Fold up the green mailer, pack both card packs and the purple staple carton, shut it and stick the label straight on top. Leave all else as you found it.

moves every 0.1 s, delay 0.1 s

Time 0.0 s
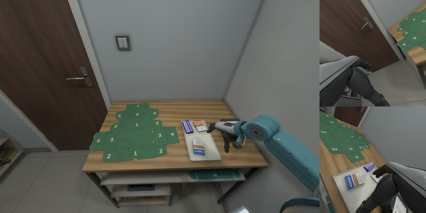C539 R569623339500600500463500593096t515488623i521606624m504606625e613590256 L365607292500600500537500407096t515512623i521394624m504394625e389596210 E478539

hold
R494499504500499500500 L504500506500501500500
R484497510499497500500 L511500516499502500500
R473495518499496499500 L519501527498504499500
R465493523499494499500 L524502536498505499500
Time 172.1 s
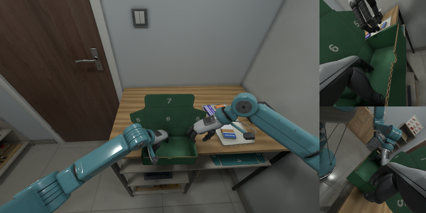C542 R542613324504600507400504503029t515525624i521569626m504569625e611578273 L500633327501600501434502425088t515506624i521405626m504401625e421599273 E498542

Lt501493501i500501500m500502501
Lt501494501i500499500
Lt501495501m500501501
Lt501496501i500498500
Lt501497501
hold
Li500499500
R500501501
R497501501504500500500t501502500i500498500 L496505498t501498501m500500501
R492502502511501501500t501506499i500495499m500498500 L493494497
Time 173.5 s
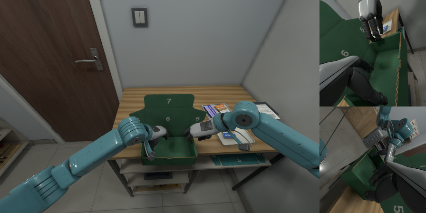C542 R537614326503596529400501506025t515527624i521567625m504567625e613580268 L498622326500600501433500425082t515500625i521405626m504402625e419597275 E498542

R499523500 L501460500t500507499m500499500
R500521500 L500473500m500498500
L500488500i500498499
hold
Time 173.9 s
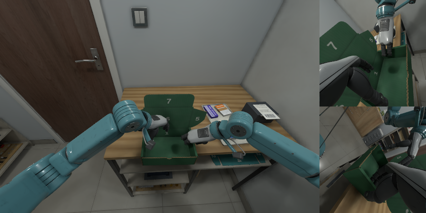C542 R536621326503595532400501506025t515527624i521567626m504567625e612583265 L498609325500600500433500425087t515504625i521402626m504402625e421591282 E498542

R500500500501500500500
hold
hold
R500502500 L500496500
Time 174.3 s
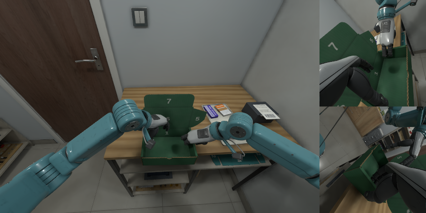C542 R536622326503594533400501506025t515527624i521567626m504567625e612583265 L498608325500600500433500426089t515505624i521402625m504401625e421590282 E498542

R500504500499500501500 L500493500
L501494500
R500502500
L500500500
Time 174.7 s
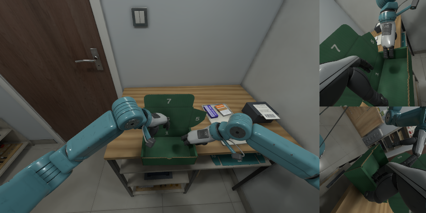C542 R536623326502595532400500506025t515527624i521567626m504567625e612583264 L498606325500600500433500426089t515505624i521401625m504401625e421590283 E498542

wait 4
R500499499 L500500499
hold
R501500499 L500500499
hold
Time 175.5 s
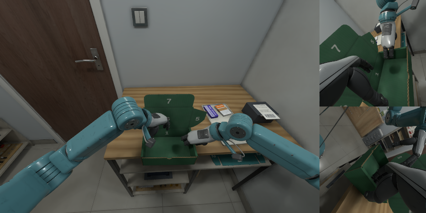C542 R536623325502595532400500506025t515527624i521567626m504567625e612583264 L498606325500600500433500426089t515505624i521401625m504401625e421590283 E498542

hold
hold
Rt500505500i500494500m500496500 Lt500494500i500507500m500505500
Lt500488500i500512500m500511500
Rt500505500i500494500m500495500 Lt500488500i500513500m500512500
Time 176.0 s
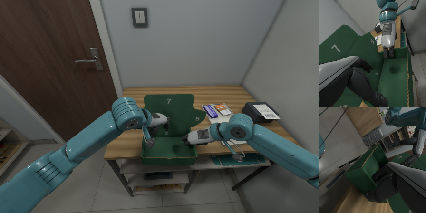C542 R537623325502595532400500506021t515529624i521564626m504565625e613583264 L498606325500600500433500426082t515502624i521406625m504404625e421590283 E498542

Rt500505500i500494500m500495500 Lt500489500i500513500m500512500
Rt500504500i500494500m500495500 Lt500488500i500512500m500512500
Rt500504500i500493500m500495500 Lt500489500i500505500m500511500
Rt500505500i500493499m500495500 Lt500497500i500505500m500505500
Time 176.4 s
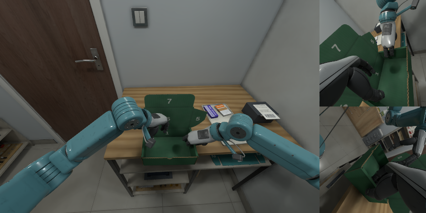C542 R537623325502595532400500506010t515534624i521558626m504560625e613583264 L498606325500600500433500426055t515489625i521420625m504418626e421590283 E498542

Rt500500499i500499499m500495500 Lt500498500m500503500
Rt501508497i500493497m500498499 Lt500499500i500502500
Rt502524490i499484493m501495496 Lt501487498i500508499m500506499
Rt505537483i498476489m501490494 Lt500499500i500501500m500501500
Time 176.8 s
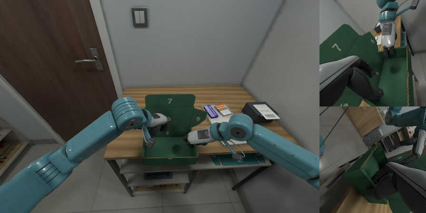C542 R537623325502595532400500506006t515534624i522554625m504556625e613583264 L498606325500600500433500426043t515483624i521425625m504425626e421590283 E498542

Rt505539480i497474487m501489494 Lt500501500i500499500m500499500
L495495499501500499500
L488486498503500497500
Rt506537480i498474486 L480476497505500495500
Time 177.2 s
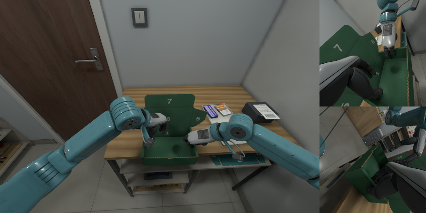C542 R536623325502595532400500506003t515537624i521554626m504556624e612583264 L497605325500600501433501426041t515481624i521426625m504425625e421590283 E498542

L474469499507500493500
R498500504 L475465506508499493500
R495500512 L480466518509497493500
R493500521 L487469530509495494500
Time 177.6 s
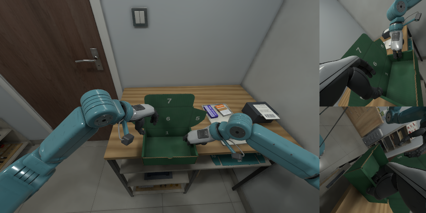C542 R536623327502595532400500506003t515537624i521554626m504556625e612583264 L487591327510599512435516426042t515482624i521425625m504425625e411588280 E498542

R491500527 L492473537508494495500
R489500532 L496475539508494495500
R488500535501499500500 L497476540508494495500
R488500537 L496476540508494495500
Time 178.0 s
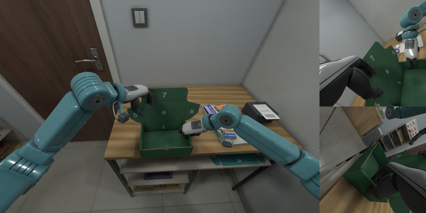C542 R532623338501595532400500506003t514537624i521554626m504556625e605585272 L484580342516596524443529423042t515482624i521425625m504425625e410584283 E498542

R488500537500499499500 L496476540508494495500
R487500536500499499500 L496476540508493495500
R487500536 L497476540508493495500
R488500534 L497477539508494495500
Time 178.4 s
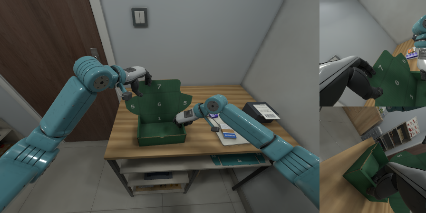C542 R527623354501595532400500504003t514537624i521554626m504556625e594584283 L483569360520591536453542422042t515482624i521425625m504425625e414579288 E498542

R490500531501500500500 L497477538508494495500
R492500526 L497480533507495495500
R493500521 L498485525506496497500
R495500514 L499492515504497498500
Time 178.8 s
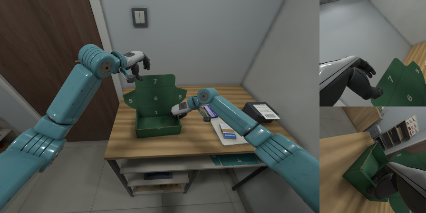C542 R523623366501595532400500503003t514536624i521554626m504557625e583581291 L482560375523585546462552424042t515482624i521425625m504425625e419575293 E498542

L500496506
R500499502500500500500
hold
Rt508537480m500488494
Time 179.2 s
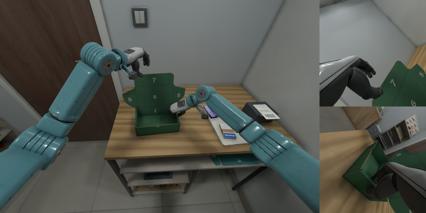C542 R522623368501595532400500503003t514536624i521554626m504557625e579580293 L482558377524584549464555424042t515482624i521425625m504425625e421574294 E498542

L500502500t500497500i500502500m500503500
L501508502500499500500t500496500m500502500
L503515505500497500500t501486498i500508499m500505499
L505520507500496500500t500498500i500501500m500501500
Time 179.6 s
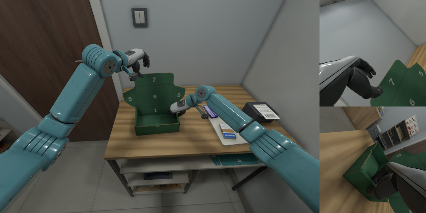C542 R522623368501595532400500503003t514536624i521554626m503556625e579580293 L482561378523584549465554424037t515479624i521427625m504427625e421574293 E498542

L505521507500496500500t499502500
L504518506500496500500t499506501
L503515504500496500500
L502509502
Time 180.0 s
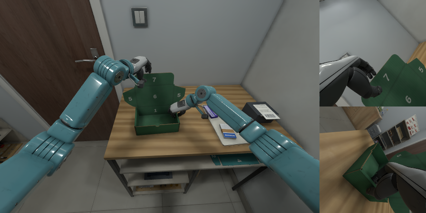C542 R522623368501595532400500503003t514536624i521554626m503556625e579580293 L484568381520584551469554422035t515478624i521428625m504428625e424578292 E498542

L501503501
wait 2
Lt500494500i500504500m500505500
hold
Li500504500m500505500
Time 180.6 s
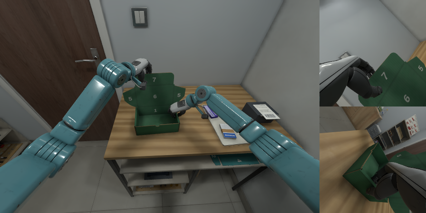C542 R522623368501595532400500503003t514536624i521554626m503556625e579580293 L485570381519584551470554422034t515478624i521429625m504429625e425579291 E498542

Lt500495500i500504500m500505500
Lt500496500i500504500m500505500
Lt500496500i500504500m500505500
Lt500496500i500504500m500505500
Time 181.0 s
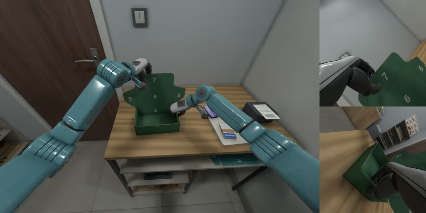C542 R522623368501595532400500503003t514536624i521554626m503556625e579580293 L485570381519584551470554422021t515471624i521434625m504436625e425579291 E498542

Lt500496500i500504500m500505500
Rt509537479 Lt500496500i500505500m500505500
Lt500496500i500505500m500505500
Lt500496500i500505500m500505500
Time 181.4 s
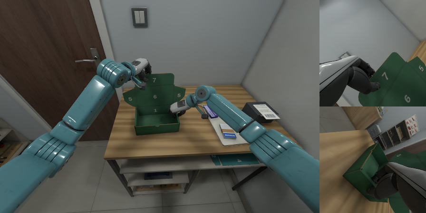C542 R522623368501595532400500503003t514536624i521554626m503556625e579580293 L485570381519584551470554422011t515466624i521438625m504442625e425579291 E498542

Lt500495500m500506500
Lt500494498i500504499m500502499
Lt502480491i499514494m500505496
Lt504468483i499523489m501508494
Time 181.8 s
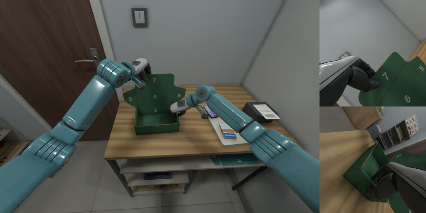C542 R522623368501595532400500503003t515536624i521554626m503556625e579580293 L484570381519584551470554422005t516464625i521441626m504447626e425579291 E498542

Lt504466481i498525487m501509494
Lt503469483m501510495
hold
Lt500471484
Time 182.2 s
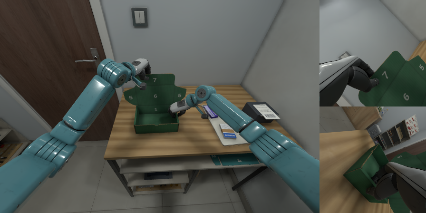C542 R522623368501595532400500503003t515537624i521554626m503556624e579580293 L485570381519584551470554421000t518457622i519444624m505449623e425579291 E498542

R500501500
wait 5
Lt498471484m498510494
hold
hold
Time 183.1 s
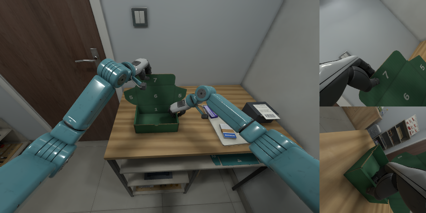C542 R522623368501595532400500503003t515537624i521554626m503556624e579580293 L485570381519584551470554421000t519457622i522444625m504450623e425579291 E498542

hold
hold
L500501495504500499500t497472484
L501504487511500496500
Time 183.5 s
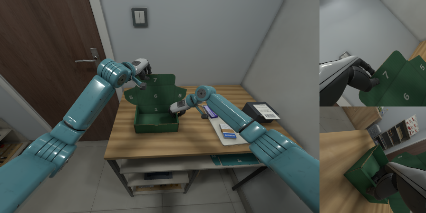C542 R522623368501595532400500503003t515537624i521554626m503556624e579580293 L485570381519584551470555422000t519457622i522444625m502451623e425579291 E498542

L501507481516500494500
L501510479517501494500
L501514480516501494500t496472485
L502519482516500494500
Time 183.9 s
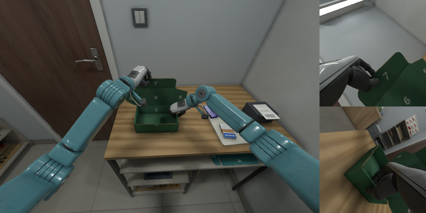C542 R522623368501595532400500503003t516537624i521554626m503556624e579580293 L485572374526569567475572435000t519457622i522444625m502450623e422591282 E498542

L502525485514500494500
L502531490512500495500t496474486i497525487m503511493
L501536498510500496500t502472483i497524488m503509495
L501540505509500497500
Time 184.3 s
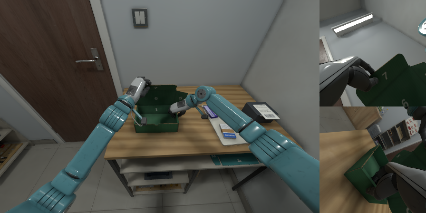C542 R522623369501595532400500503003t515536624i521554626m503556624e579580294 L486576369531552580481585451000t518454621i522442625m501447624e425604268 E498542

L500537509508500497500
L500531511507500497500i497521490m502514493
L500527510503500498500
Rt507537480 L501522508i497522489
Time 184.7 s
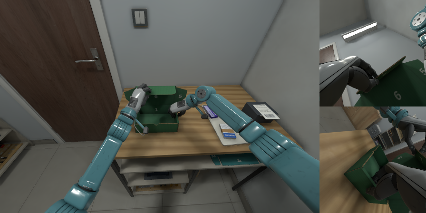C542 R522623369501595532400500503003t515536624i521554626m503556624e579580294 L485586371534535588487594468000t517458622i523444624m506441626e435610259 E498542

hold
hold
L500516504
hold
hold
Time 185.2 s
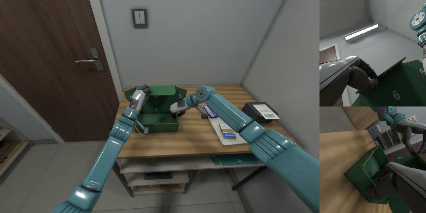C542 R522623369501595532400500503003t515536624i521554626m503556624e579580294 L486587371535532588488595470001t515457622i521443624m509439627e438610258 E498542

hold
hold
hold
hold
hold
hold
hold
hold
hold
hold
hold
hold
hold
hold
hold
hold
hold
hold
hold
hold
hold
hold
hold
hold
hold
hold
hold
hold
hold
hold
hold
hold
hold
hold
hold
Rt506537481
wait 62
Rt506537480i498473486m501490495
hold
hold
hold
hold
hold
hold
hold
hold
hold
hold
hold
hold
hold
hold
hold
hold
Rt505536481i498474486 L499514504t504471485i499522490
Rt502518494i499487495m501495498 L499506501491502504500t502485494i500511496m497510497
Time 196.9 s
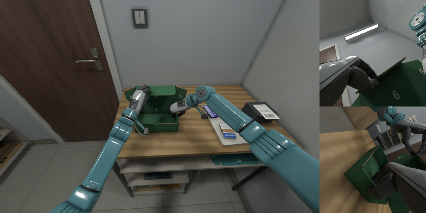C542 R522623369501595532400500503003t515536624i521554626m503556625e579580294 L486587371535532588488595470001t515457622i521443624m509439627e438610258 E498542

Rt500499500i499500500m500501500 L498496497486506506500t500500499i499500500m500500501
Ri500501500 L496487492485507507500t500501500i500499500m501499500
Rt500499500i500502500m500502500 L494479487486506506500t499501500i500498500m501497500e440469525
Rt500499500i500502500m500502500 L491472482489503505500t500501500i500498500m501497500e450469520
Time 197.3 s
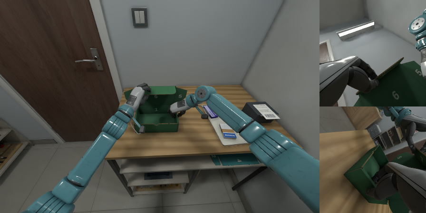C542 R522623368501595532400500503007t515534624i520556626m503557625e579580293 L485584368538544581480590460004t516459623i521441625m508439627e422606263 E498542

R501499500t500497500i500503500m500503500 L488470479491501504500t500503500i500497500m501496500
R500490500t501492499i500512499m500509500 L482477477491500503500t500512501i500491500m500492499
R500479500t501488500i500515499m500514500 L476487475489498502500t500518501i500485500m499490498
R500469500t500485500i500517499m500517500 L469503476487496502500t500520501i500484500m497489498
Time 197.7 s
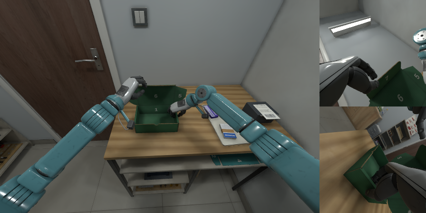C542 R522621368501595532400500503015t515531624i521560626m503561625e580579293 L480573360537557573475582449013t515463623i521438625m509434627e405594269 E498542

R502464499t500483500i500516500m501518500 L465516477486495501500i500490501m497492499
R512466495499499500500t500482500i500517500m501518500 L463523479486495500500m498496500
R523473491497499500500m501511500 L463524479486495500500t500503500m498498500
R534487487496499500500t500493500 L464524479487495501500
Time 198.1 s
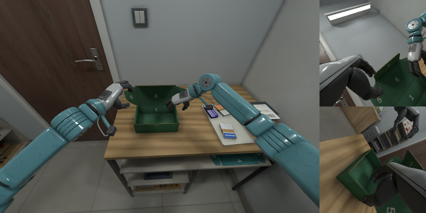C542 R524607368501595532400500503056t515512624i521582626m504583625e583574295 L466578349532571563477570432045t515482624i521423625m506423625e392590261 E498542

R541499484495498500500m500501500 L463524479487494501500
R544506482495498499500 L463524479486494501500m499500500e472478473
R545505482495498499500 L463523480486494501500e473474474
R544506482494498500500 L464523480486495500500e475472475
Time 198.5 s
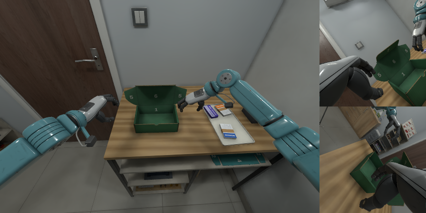C542 R540605361500596526400500501069t515504624i521588625m504588625e594574290 L450588340527582550483555419046t515483624i521423626m504422625e380583249 E498542

R545506482494498500500 L466522481487495500500
R545506482494499500500 L473518485490496501500
R544505482495499499500 L481512489493497501500
R544505482495498499500 L490507494496498500500
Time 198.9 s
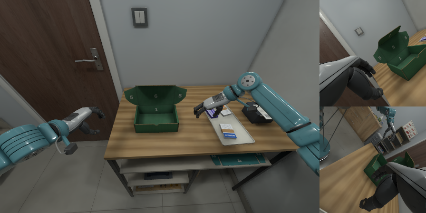C542 R558607353500598519400500498069t515504624i521588625m504588625e605573282 L436597332523590537488540409046t515483624i521423626m504422625e371572240 E498542

R544506482494498500500
R545506482494498500500e518491485
R545506482495498499500
R545505482495499499500
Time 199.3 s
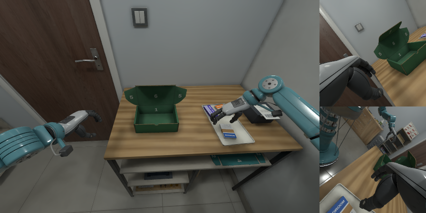C542 R577609345499599511400500495069t515504624i521588625m504588625e613571276 L433599330523591534490537408046t515483624i521423626m504422625e369570238 E498542

R543505482495499500500
R543505483494498500500
R541505484495498499500
R532504488496499499500
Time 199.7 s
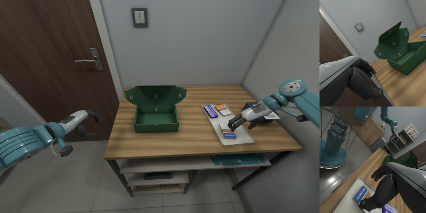C542 R595612337499600504400500493069t515504624i521588625m504588625e618568271 L433599330523591534490537408046t515483624i521423626m504422625e369570238 E498542

R522503491
R511501495
R504500498499500500500
hold
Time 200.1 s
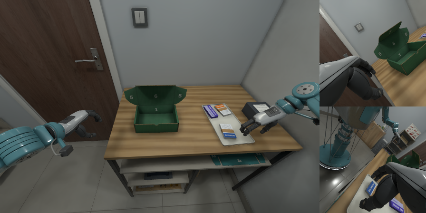C542 R605613333500600501400500492069t515504624i521588625m504588625e619566269 L433599330523591534490537408046t515483624i521423626m504422625e369570238 E498542

hold
hold
B506496504
B516488512
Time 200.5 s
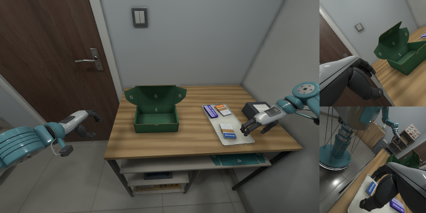C542 R606613333500600500400500492069t515504624i521588625m504588625e619566270 L433599330523591534490537408046t515483624i521423626m504422625e370570238 E498542

L500501502 B528480521
B538473528
B545469532
B549466535
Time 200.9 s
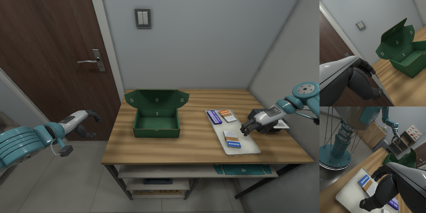C542 R606613333500600500400500492069t515504624i521588625m504588625e619566270 L433599330523591534490537408046t515483624i521423626m504422625e369570238 E498542

B550466536
B547468535
B541472531
B533477525
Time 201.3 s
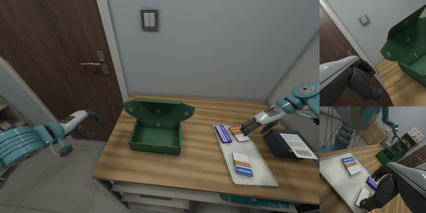C542 R605613333500600500400500492069t515504624i521588625m504588625e619566269 L433599330522591534490537408046t515483624i521423626m504422625e369570238 E498542

B523483517
B512491508
hold
hold
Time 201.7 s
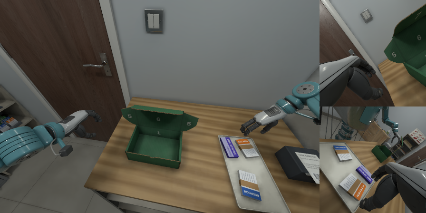C542 R605613332500600500400500492069t515504624i521588625m504588625e619566269 L433599330522591534490537408046t515483624i521423626m504422625e369570238 E498542

hold
hold
hold
hold
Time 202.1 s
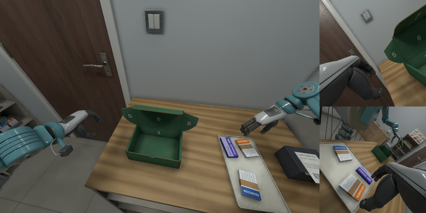C542 R606613333500600500400500492069t515504624i521588625m504588625e619566270 L433599330523591534490537408046t515483624i521423626m504422625e370570238 E498542

R498500499
R488500497
R476499494
R463498491
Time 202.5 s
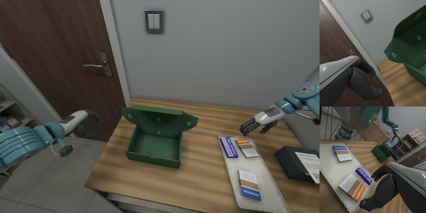C542 R604613332500600500400500492069t515504624i521588625m504588625e619567269 L433599330523591534490537408046t515483624i521423626m504422625e369570238 E498542

R455498488
R450498487
R449498487
R448498487
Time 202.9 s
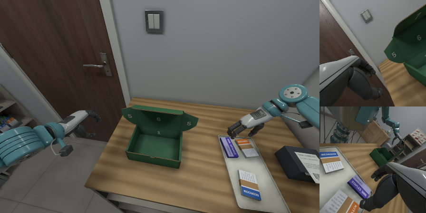C542 R586612328500600500400500492069t515504624i521588625m504588625e621569265 L433599330523591534490537408046t515483624i521423626m504422625e369570238 E498542

R448498487
R448498487
R451498488e491507508
R461499491
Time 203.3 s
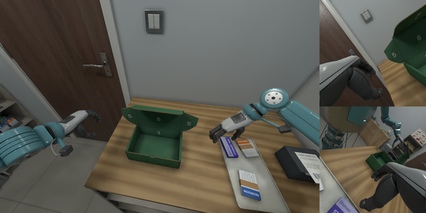C542 R564611323500600500400500492069t515504624i521588625m504588625e618573265 L433599330523591534490537408046t515483624i521423626m504422625e369570238 E498542

R476499494
R505501502
R532501509
R547502512
